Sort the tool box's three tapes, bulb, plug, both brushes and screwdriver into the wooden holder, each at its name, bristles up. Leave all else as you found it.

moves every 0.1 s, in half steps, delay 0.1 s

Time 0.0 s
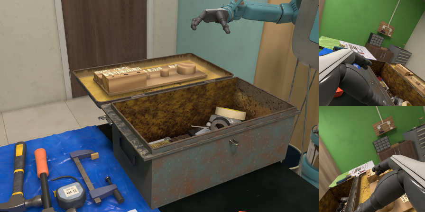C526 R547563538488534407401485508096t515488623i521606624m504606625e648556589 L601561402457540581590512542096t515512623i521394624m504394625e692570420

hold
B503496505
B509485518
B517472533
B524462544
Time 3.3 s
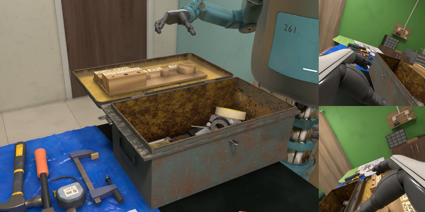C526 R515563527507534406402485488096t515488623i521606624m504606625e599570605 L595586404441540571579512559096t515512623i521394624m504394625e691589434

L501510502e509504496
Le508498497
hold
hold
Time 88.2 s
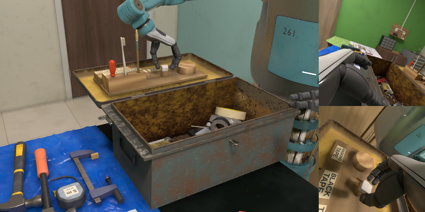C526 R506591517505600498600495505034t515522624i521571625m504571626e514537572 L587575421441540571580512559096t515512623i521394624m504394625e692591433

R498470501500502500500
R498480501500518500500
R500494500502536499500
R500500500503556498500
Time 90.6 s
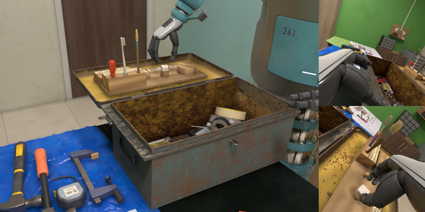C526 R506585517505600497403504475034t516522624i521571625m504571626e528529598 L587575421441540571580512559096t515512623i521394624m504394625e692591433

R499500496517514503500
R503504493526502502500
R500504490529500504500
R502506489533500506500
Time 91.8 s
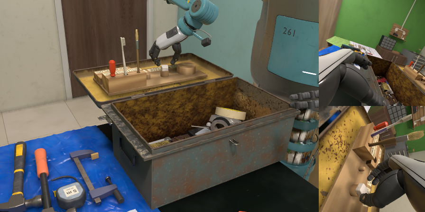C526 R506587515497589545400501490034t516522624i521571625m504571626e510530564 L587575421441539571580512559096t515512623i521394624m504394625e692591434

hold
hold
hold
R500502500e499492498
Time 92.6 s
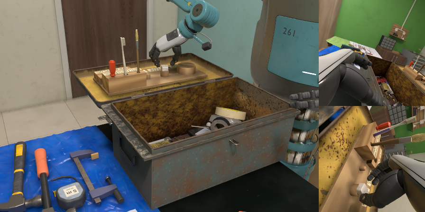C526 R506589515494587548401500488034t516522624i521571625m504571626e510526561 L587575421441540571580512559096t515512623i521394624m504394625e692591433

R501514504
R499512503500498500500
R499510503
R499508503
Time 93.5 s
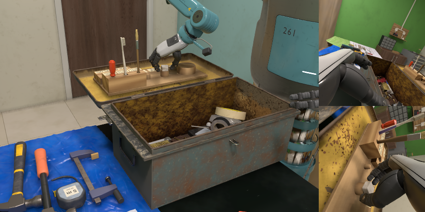C526 R506593516493587548401500486034t516522624i521571625m504571626e510527562 L587575421441539571580512559096t515512623i521394624m504394625e692590434

Rt500506500i500495500m500494500
Ri500495500
Rt499505500i500495500m500494500
Rt499504500i500495500m500494500
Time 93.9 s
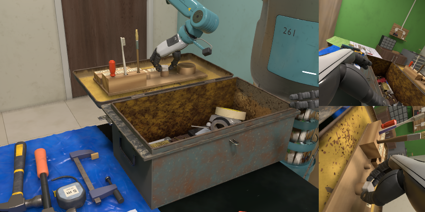C526 R506593516493587548401500486024t516528624i521566626m504566626e510527562 L587575421441539571580512559096t515512623i521394624m504394625e692590434

Rt500501500i500494500m500497500
Rt500501499i500499499
Rt501510497i500495498m501496498
Rt502519494i499491496m501494497
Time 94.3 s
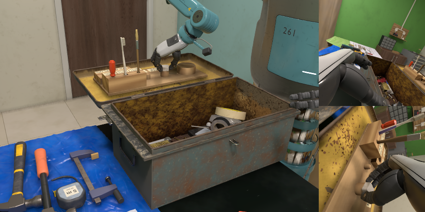C526 R506593516493587548401500486021t515527625i521563625m504563626e510527562 L587575421441539571580512559096t515512623i521394624m504394625e692590434

Rt502524492i499487495m500492496
Rt502522493i499487496
hold
hold
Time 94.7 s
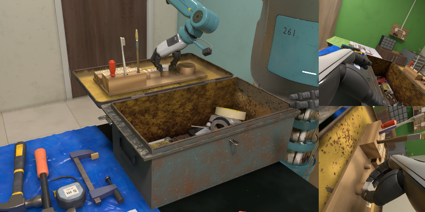C526 R506593516493587548401500486018t515530624i521562625m504563625e510527562 L587575421441540571580512559096t515512623i521394624m504394625e692590434

hold
R500494500
R500488500
R500484500e500486500
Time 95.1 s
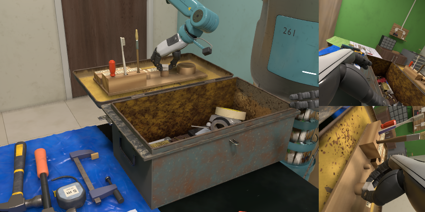C526 R506592516493587548401500486018t515530624i520563625m503563625e510527562 L587575421441540571580512559096t515512623i521394624m504394625e692590434

R500480500e499478498
R500478500e500480500
R500480500e500480500
R500486500
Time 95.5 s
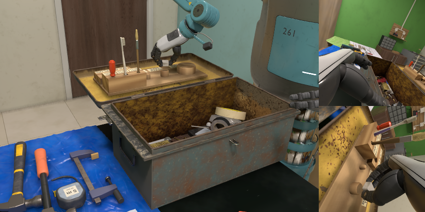C526 R506588516493587548401500485018t515530624i520563625m503563625e510524562 L587575421441539571580512559096t515512623i521394624m504394625e692591433

hold
R500498500
hold
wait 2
R490496507496500498500
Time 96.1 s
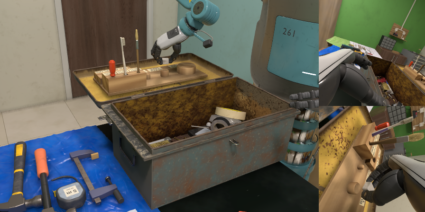C526 R506587516493587548401500485018t515530624i520563625m503563625e510522562 L587575421441540571580512559096t515512623i521394624m504394625e691591433

R477492516491498497500
R460500527485498496500t501522493
R449512535480496492500
R438518537476494490500
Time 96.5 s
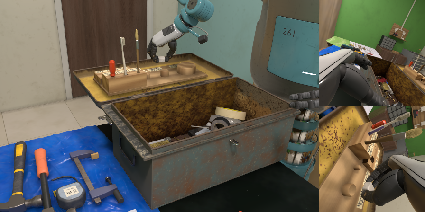C526 R501586519495590543401502485018t515530624i520563625m503563625e512522571 L587575421441539571580512559096t515512623i521394624m504394625e691591433

R429514531472494490500
R428506518467492491500
R426496502463490492500
R428486486462488494500
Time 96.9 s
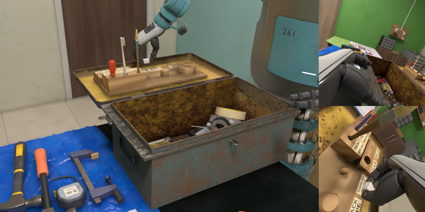C526 R487589525500597524402505479018t515530624i520563625m503563625e522524590 L587575421441539571580512559096t515512623i521394624m504394625e692591433

R433480476462488494500
R435476469462488494500
R436476466462490494500
R439478467464490493500
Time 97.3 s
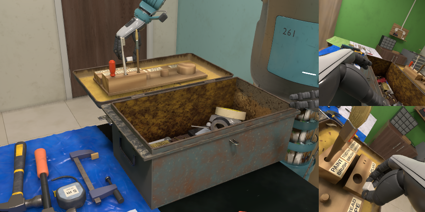C526 R473586520504600497405503470018t515530624i520563625m503563625e525525595 L587575421441539571580512559096t515512623i521394624m504394625e692591433

R446480467464490493500e487492485
R456484472466490492500
R465488478466492489500
R475494481469492487500
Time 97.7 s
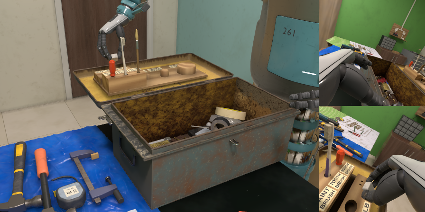C526 R461581512511595472407499462018t515530624i520563625m503563625e523524592 L587575421441540571580512559096t515512623i521394624m504394625e692591433

R481496484472494488500
R491498487475496488500
R495500489478496489500
R496502491479496490500
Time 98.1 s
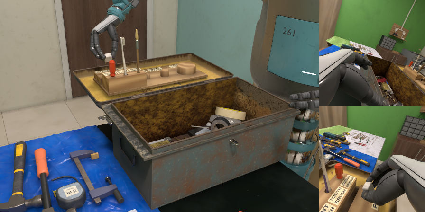C526 R457580508521586453409499458018t515530624i520563625m503563625e521525590 L587575421441539571580512559096t515512623i521394624m504394625e692591434

R496504491480496489500
R496504491483496490500
R497506492484496491500
R498512494488498493500
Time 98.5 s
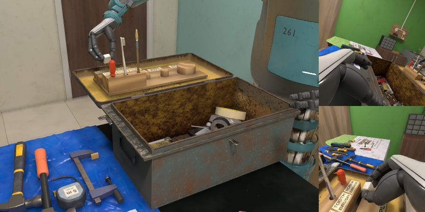C526 R457580506529576442411500455018t515530624i520563625m503563625e520528587 L587575421441540571580512559096t515512623i521394624m504394625e692591434

R499518496491498497500
R501520497
R500518500499500498500t500521492
R500512500
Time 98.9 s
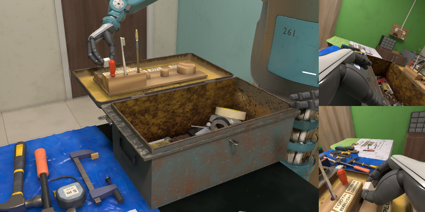C526 R456583505532571438411499454018t515530624i520563625m503563625e519531586 L587575421441540571580512559096t515512623i521394624m504394625e692591433

R500506500
hold
hold
hold
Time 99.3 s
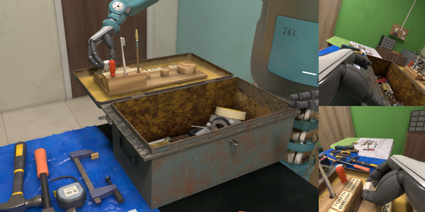C526 R456585505532571438411500454018t514530624i520563625m503564625e519531585 L587575421441540571580512559096t515512623i521394624m504394625e692591433

hold
Rt502521493e501512502
Re505520504
Re505522504
Re504520502
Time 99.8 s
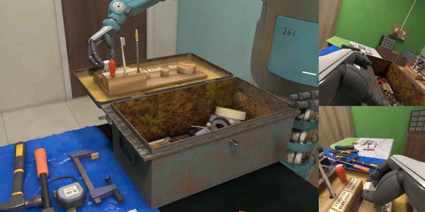C526 R456585505532571438411500454018t514530624i520563625m503564625e519534586 L587575421441540571580512559096t515512623i521394624m504394625e692591433

Re504522502
Re507522503
Re504522499
Re504522499
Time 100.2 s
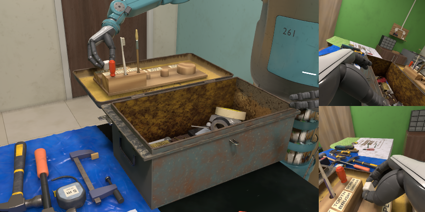C526 R456585505532571438411500454018t514530624i520563625m503564625e520538586 L587575421441540571580512559096t515512623i521394624m504394625e692591433

Re504524499
R501500497t503521493e505528497
Re507528495
Re507530495
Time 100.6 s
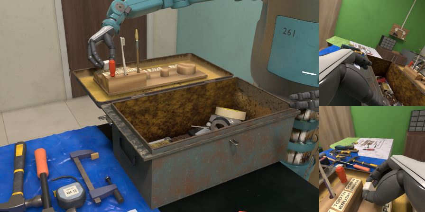C526 R456585505532571438411500454018t514530624i520563625m503564625e522543586 L587575421441540571580512559096t515512623i521394624m504394625e692591433

Re507532493
Re507532493
hold
hold
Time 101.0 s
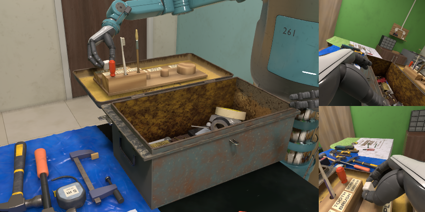C526 R456585505532571438411500454018t514530624i520563625m503564625e523550584 L587575421441540571580512559096t515512623i521394624m504394625e692591434

hold
hold
R499504503
R499508503
R501510502
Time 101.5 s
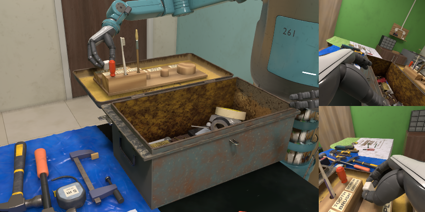C526 R456585505532571438411500454018t514530624i520563625m503564625e523551584 L587575421441540571580512559096t515512623i521394624m504394625e692591433

R500508500
R500506500
R500506500
R499504498
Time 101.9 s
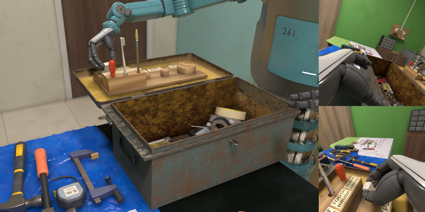C526 R456587505532571438411500454018t514530624i520563625m503564625e523551584 L587575421441540571580512559096t515512623i521394624m504394625e692591433

R497504499
R496504498
hold
R496504498
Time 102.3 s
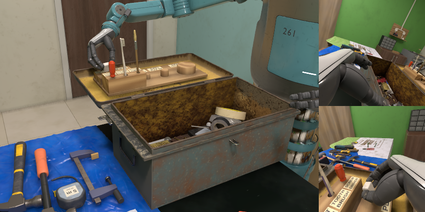C526 R456587505532571437411500454018t515530624i520563625m503563625e523552584 L587575421441539571580512559096t515512623i521394624m504394625e692591433

R496502498
R498504497
R498504497
R501504497
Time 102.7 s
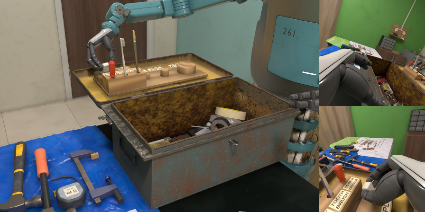C526 R456587504532571438411500454018t516530624i520563625m503562625e523552583 L587575421441539571580512559096t515512623i521394624m504394625e692591433

R503504498t500521493i500486495m501494498
R503504498496500498500
R503504501492500496500
R501506504484500491500
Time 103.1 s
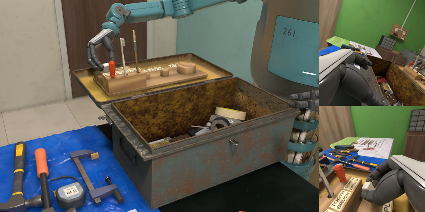C526 R456587504533570437411500454018t516530624i521563625m504563625e523552583 L587575421441539571580512559096t515512623i521394624m504394625e691591433

R498508508478500489500
R496510508477498487500
R496510508479498487500
R496512508483500490500
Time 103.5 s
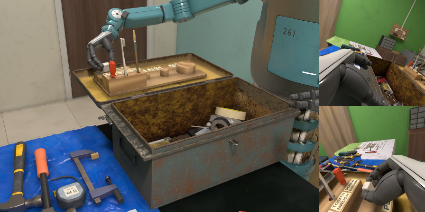C526 R455587505537558428411500454018t516530624i521562625m504563625e524556581 L587575421441539571580512559096t515512623i521394624m504394625e691591433

R498514508487500492500
R499512506492500496500
hold
hold
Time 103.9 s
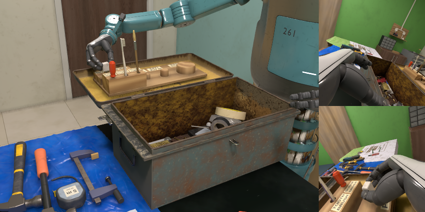C526 R455588507540548422411499454018t516530624i521562625m504563625e524559578 L587575421441539571580512559096t515512623i521394624m504394625e692591433

R502504499
R502500499
R499498498502498499500
R498498497501496497500
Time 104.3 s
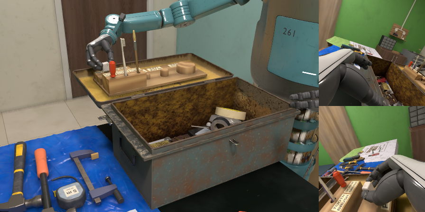C526 R455587507540548422411500454018t515530624i521562625m504563625e524559578 L587575421441539571580512559096t515512623i521394624m504394625e692591433

R499498496
hold
R499498498
hold
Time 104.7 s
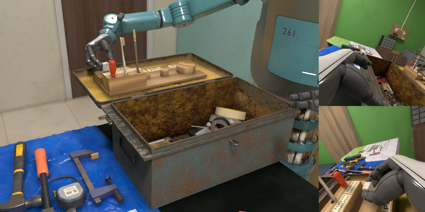C526 R455587506542548423412501452018t515530624i521562625m504563625e523559577 L587575421441539571580512559096t515512623i521394624m504394625e692591433

hold
hold
R501500502
R499500503
hold
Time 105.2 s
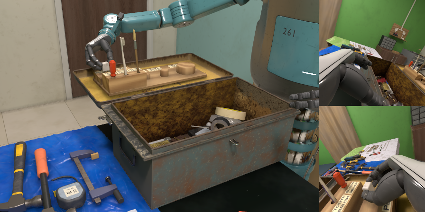C526 R455587506542548423412501453018t515530624i521562625m504563625e523559577 L587575421441540571580512559096t515512623i521394624m504394625e692591433

hold
R500502500499498498500
hold
R500500500500500500500
